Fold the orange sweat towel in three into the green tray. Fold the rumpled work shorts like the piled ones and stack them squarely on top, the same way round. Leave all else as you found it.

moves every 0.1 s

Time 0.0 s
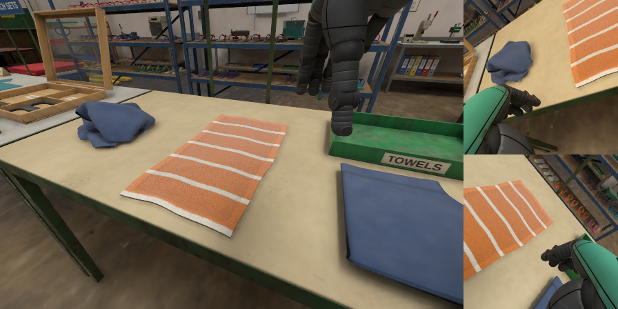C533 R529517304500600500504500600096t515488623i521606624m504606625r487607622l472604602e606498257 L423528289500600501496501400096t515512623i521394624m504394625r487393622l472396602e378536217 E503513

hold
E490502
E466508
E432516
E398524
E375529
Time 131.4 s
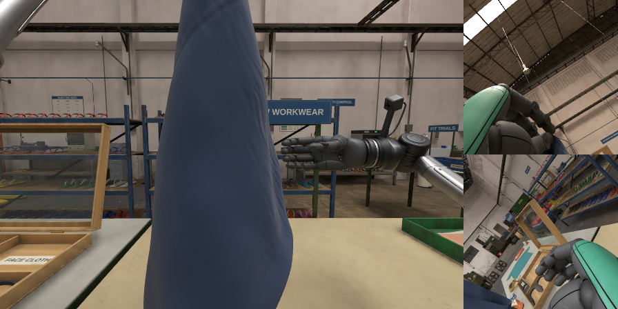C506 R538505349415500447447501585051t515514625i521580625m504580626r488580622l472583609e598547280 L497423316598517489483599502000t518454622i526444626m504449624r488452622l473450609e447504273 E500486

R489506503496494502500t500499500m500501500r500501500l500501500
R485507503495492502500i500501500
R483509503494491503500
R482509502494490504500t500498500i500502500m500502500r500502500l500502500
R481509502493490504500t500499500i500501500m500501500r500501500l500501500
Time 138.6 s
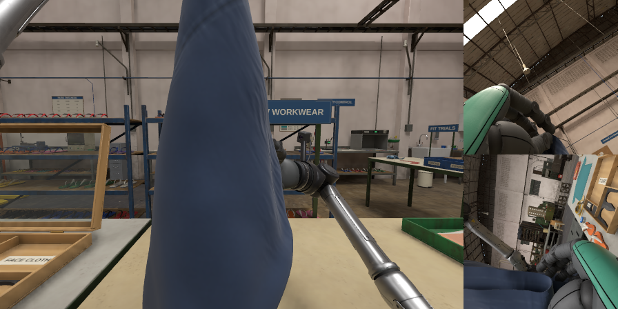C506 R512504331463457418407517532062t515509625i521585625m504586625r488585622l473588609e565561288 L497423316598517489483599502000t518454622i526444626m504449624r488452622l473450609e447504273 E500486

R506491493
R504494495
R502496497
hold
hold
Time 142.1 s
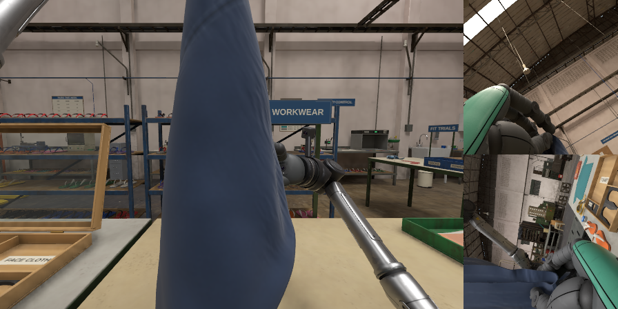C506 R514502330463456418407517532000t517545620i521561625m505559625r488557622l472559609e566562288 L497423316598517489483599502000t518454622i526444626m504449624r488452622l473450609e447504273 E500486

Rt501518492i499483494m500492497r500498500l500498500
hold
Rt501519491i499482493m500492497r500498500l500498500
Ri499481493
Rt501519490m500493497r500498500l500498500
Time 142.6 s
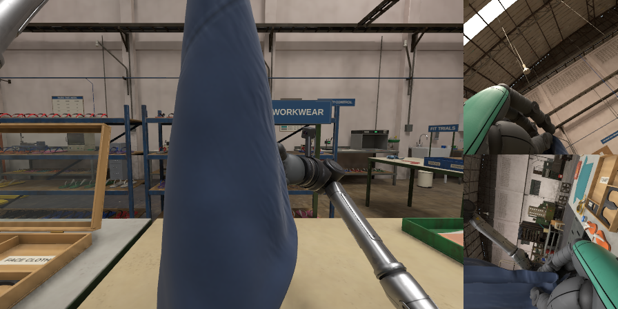C506 R514502330463456418407517532000t517546620i520560625m504557624r488554622l472556610e566562288 L497423316598517489483599502000t518454622i526444626m504449624r488452622l473450609e447504273 E500486

Ri500481493
Rt502520490m500493497
Rm501493497r500499500
Ri499481492m501493497l500499500
Rr500498500
Ri499480492m500492497
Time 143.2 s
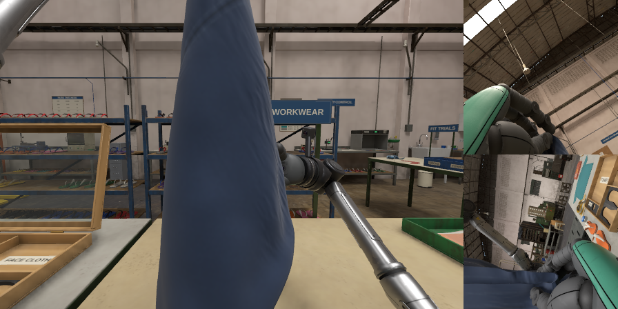C506 R514502330463456418407517532000t517546621i520560626m504556624r488552622l472554610e566562288 L497423316598517489483599502000t518454622i526444626m504449624r488452622l473450609e447504273 E500486

hold
Rt502521489
Rl501499500
hold
hold
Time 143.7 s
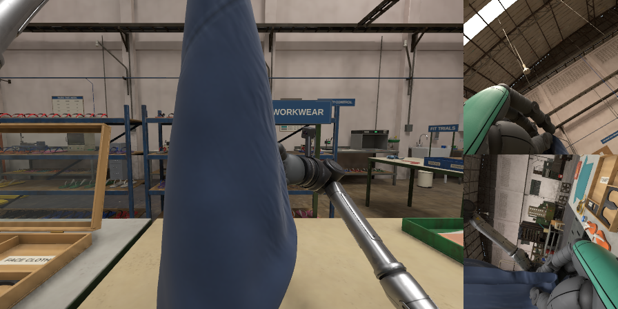C506 R514502330463456418407517532000t518546621i522559626m503555625r488552622l473553610e566562288 L497423316598517489483599502000t518454622i526444626m504449624r488452622l473450609e447504273 E500486

Ri499480492
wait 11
R502499500501500499500
R504498500502501499500 L499499500500499500500
R506497501503503498500 L498499500499498501500
R507497502504504498500e511493500 L497500500498496501500
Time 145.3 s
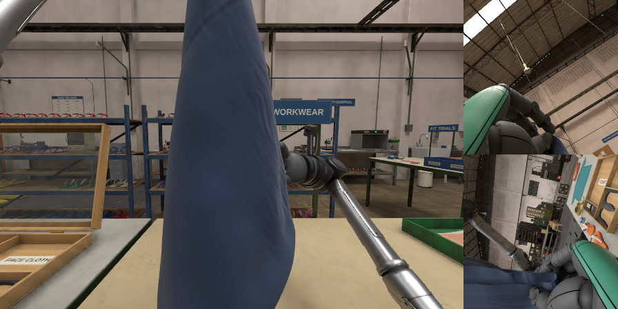C506 R515502330461459418408518534000t518546621i522559626m503555624r488552622l473553610e567561288 L496423316598517490483598501000t518454622i526444626m504449624r488452622l473450609e446505274 E500486

R509496503506505497500e515489500 L496500501498495501500e489508505
R511496503507506497500 L496500502498494501500
R513494503509507496500 L495500502498494502500
R514493504510508495500 L494500502497493502500
R515491504511509495500 L493501503497491502500
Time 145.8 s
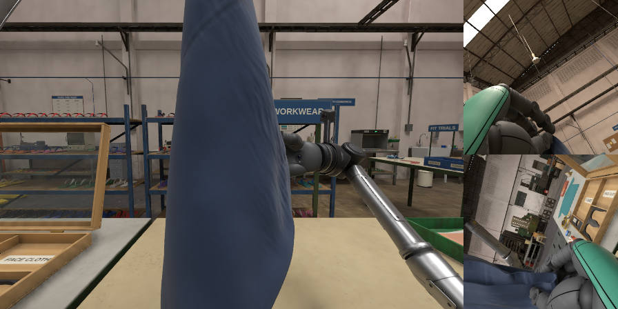C506 R520500332450472418413518547000t518546621i523559626m503555624r488551622l473553610e573554288 L494424318598520499480598495000t518454622i526444626m504449624r488452622l473450609e441508275 E500486

R515491505511509495500 L493502504497491502500
R516490505512509494500 L492503504497491502500
R516490505512510494500 L492503505496490502500
R515489504512510494500t501521489 L492504505496490502500
R515489504512510495500 L492503504497491502500
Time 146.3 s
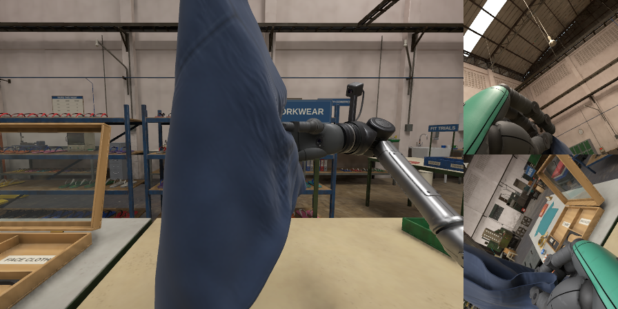C506 R527496335435494424424514564000t518546621i523559626m503555625r488552622l473553610e579546287 L490426321596524514478597486000t518454622i526444626m504449624r488452622l473450609e434512276 E500486

R514488504512510494500 L492504505497491502500
R513488504512510494500 L491504506497490503500
R512487504512510494500 L491504506496490503500
R512488504512510495500 L491503505496490502500
R512487504512510495500 L491505506496491502500
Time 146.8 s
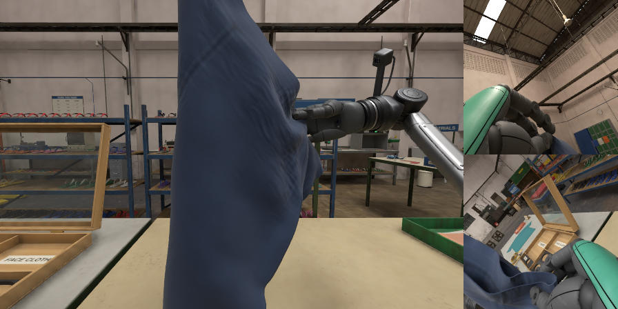C506 R534491338424515437437506578000t518547621i523559626m503555625r488552622l473553610e584538285 L485428324592529528478594476000t518454622i526444626m504449625r488452622l473450609e427514275 E500486

R512486504512510494500 L490507507497491503500
R511485505512510494500 L490507507497491503500
R511484505512510494500 L489508507497490502500e485502495
R511483504512510494500 L489508508496490502500e484502493
R510482504512510494500 L489509508496490503500
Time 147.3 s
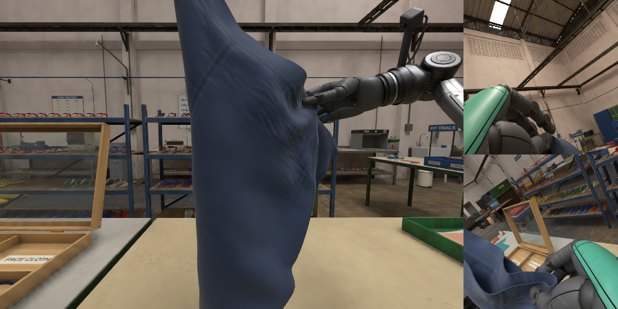C506 R539485342417534456452494587000t518547621i523559626m503555625r488552622l473553610e588531282 L480432329585534541479592466000t518454622i526444626m503448625r488452622l473450609e420515272 E500486

R509482503512510495500 L489509508497490503500
R509483503512510495500m501492496r500499499 L489511508497490503500
R508483503512510494500 L490511509496491502500
R507483503512510494500 L491511508496491502500
R506482502512510494500 L490510508497490502500
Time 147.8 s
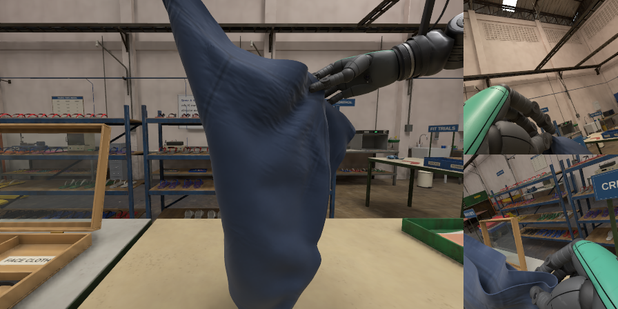C506 R543477345415549480466479592000t518547621i523559626m503555625r488551621l473553610e590526280 L474438334576541551481588457000t518454622i526444626m503448625r488452622l473450609e415517270 E500486

R505483501512510495500 L491510507497490503500
R504484500512510495500 L492509507496490503500
R503486500512510494500 L493509506496491503500
R503485499512509494500 L493508507497491503500
R502485499512509495500 L493508506497490502500
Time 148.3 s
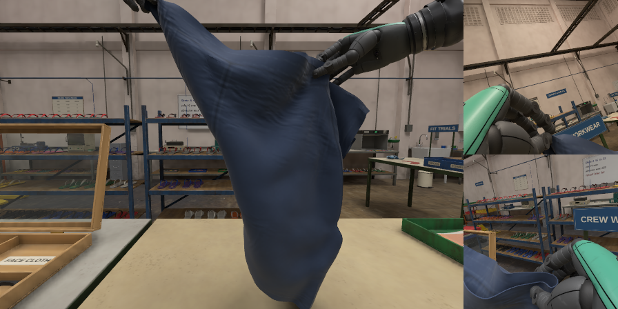C506 R545470347419559506479462590000t518547621i523559626m503555625r488551621l473553610e593524278 L470444338564547560485585449000t517454622i526444626m503448625r488452622l473450609e411517268 E500486

R502485498512510495500 L494509506496490502500m501507496
R502486498512510494500l500499500 L494508506496490503500
R502485498512510494500 L494508506497490503500
R501486499512510495500 L495508506497490503500
R501487499512510495500 L495509506497491502500
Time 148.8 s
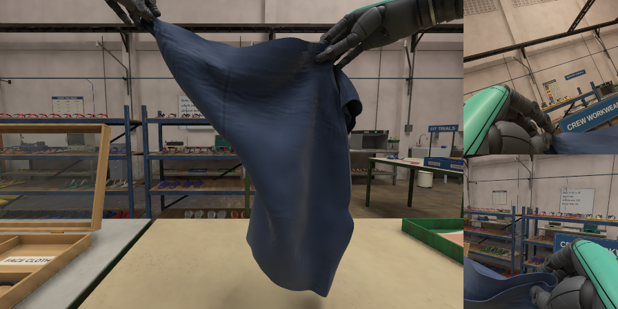C506 R546464347428562532489445583000t518547621i523559626m503555625r488551621l473552610e596524276 L467449342551554567491581442000t517454622i526444626m504448625r488452622l473450609e410516266 E500486

R501487499512510494500 L495508506496491502500
R501488498511509494500i497479492 L495508506496491503500
R500489498510508495500 L496507504497491503500
R501490498509507496500 L497507504498492502500
R501491498508507497500t501521489 L497505503498494501500e498497496
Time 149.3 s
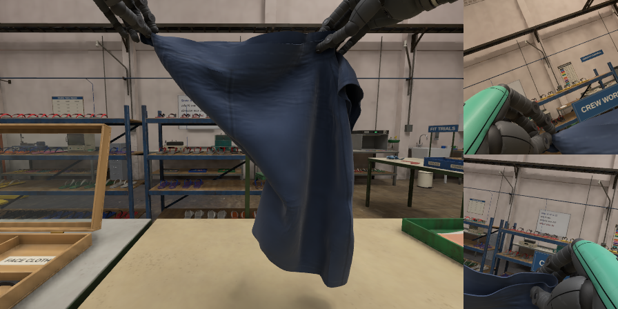C506 R547458348440560553496431573000t517547621i522559626m503554625r488551621l473552610e598523275 L464453345539559570497577437000t517454622i526444626m504448625r488452622l473450609e410515265 E500486

R500492498507506497500i498479491r500499500 L497504503498495501500
R500494498506504497500 L497502501498496501500
R500495498504503498500 L498502501499497501500
R501497499503503499500 L499502501499497501500
hold
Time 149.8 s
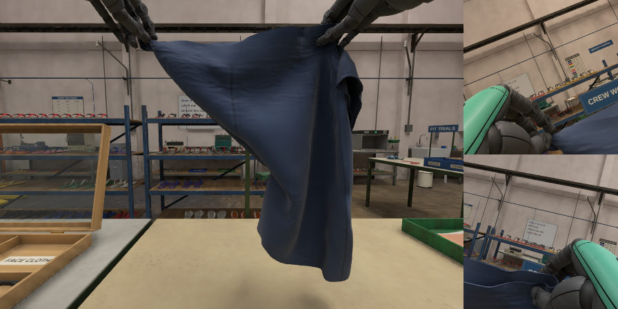C506 R547456348446557563498425566000t516547621i520559626m503554625r488550621l473552610e599524275 L463455346534562571501575434000t517454622i526444626m504448625r488452622l473450609e410514264 E500486

R501498499
hold
hold
hold
hold
